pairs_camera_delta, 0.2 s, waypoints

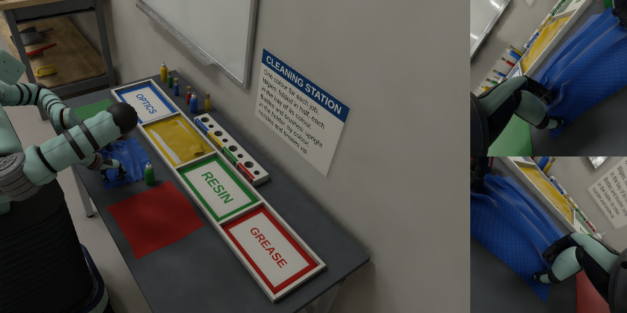R -452 80 1418, -6 72 69, 89 -28 37, 30, tips 13 13 105, 18 56 105, 4 56 105. L -539 -34 1532, -5 72 69, -85 34 -41, 33, tips 12 -11 105, 18 -57 105, 4 -57 106. Base. Camera 1066, 7 -73 -68

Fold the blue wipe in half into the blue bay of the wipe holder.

R: position x=+1 y=+1 z=+2 rotation rx=+0.1 ry=+0.2 rz=-0.2 grip=-17 thumb thumb_x=+0 thumb_y=+2 thumb_z=-1 index index_x=+0 index_y=-5 index_z=+0 middle middle_x=+0 middle_y=-5 middle_z=+0 | L: position x=+0 y=+1 z=+1 rotation rx=+0.1 ry=+0.1 rz=-0.1 grip=-6 thumb thumb_x=+1 thumb_y=-2 thumb_z=+0 index index_x=+0 index_y=+4 index_z=+0 middle middle_x=+0 middle_y=+6 middle_z=-1 | base forward=+0 left=+0 turn_left=+0.0
